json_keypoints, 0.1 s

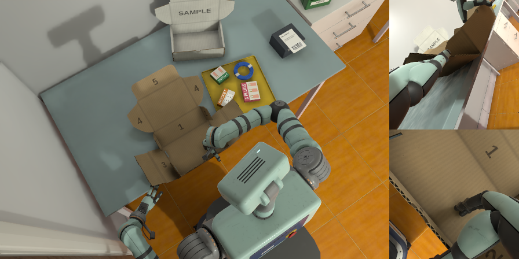R 368 -34 818, -48 -4 -88, 87 7 -48, 81, tips 14 -6 103, 17 89 104, 3 90 105. L 349 279 796, 27 -35 -90, -56 71 -44, 24, tips 47 -87 62, 22 -119 83, 4 -129 86. Base. Camera 46 227 2256, 30 -17 -94, -55 -84 -2
{"right": {"points": [425.0, -29.6, 923.6, 323.7, -38.1, 842.5, 411.6, -30.9, 794.2], "thumb": [13.5, -5.8, 103.0], "index": [17.4, 89.0, 104.2], "middle": [2.9, 89.7, 105.3]}, "left": {"points": [317.4, 320.8, 904.0, 337.2, 294.8, 786.4, 361.8, 263.7, 805.7], "thumb": [47.0, -87.2, 62.4], "index": [22.0, -119.1, 83.5], "middle": [4.0, -128.6, 86.0]}, "base": [0.0, 0.0, 0.000]}

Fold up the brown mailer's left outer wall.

{"right": {"points": [426.7, -31.3, 916.6, 322.9, -39.6, 838.5, 409.4, -32.8, 787.6], "thumb": [14.2, -5.5, 103.9], "index": [17.4, 89.4, 104.1], "middle": [0.5, 98.0, 104.4]}, "left": {"points": [334.8, 306.4, 924.2, 351.7, 277.6, 806.9, 372.4, 244.5, 826.1], "index": [22.5, -118.7, 83.4], "middle": [3.3, -129.3, 85.4]}, "base": [0.0, -0.1, 0.000]}
